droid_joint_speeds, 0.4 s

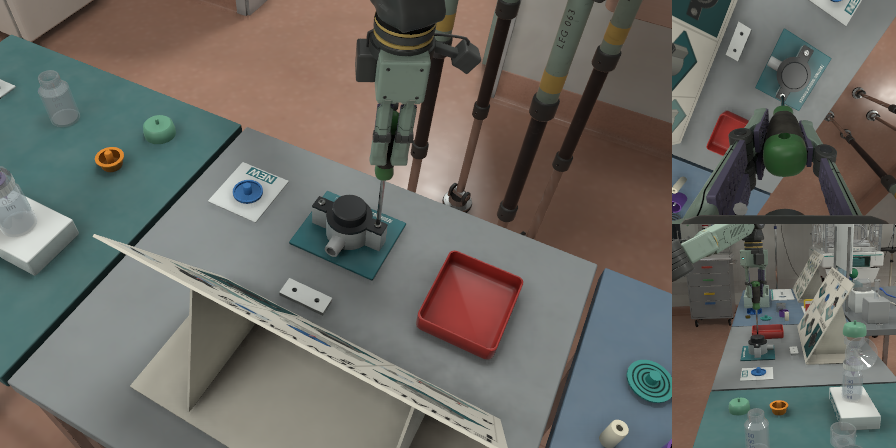R joints 26 107 -71 98 -70 106 -61, 654 201 215, 0 -2 -100, -67 -74 2, 31. Torso joints 618. Camera 1087 562 734, -44 -46 -77, -74 68 2

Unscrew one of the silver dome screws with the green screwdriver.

[0.04, 0.01, 0.01, 0.05, -0.01, -0.05, -2.21, 0.82, 0.001]
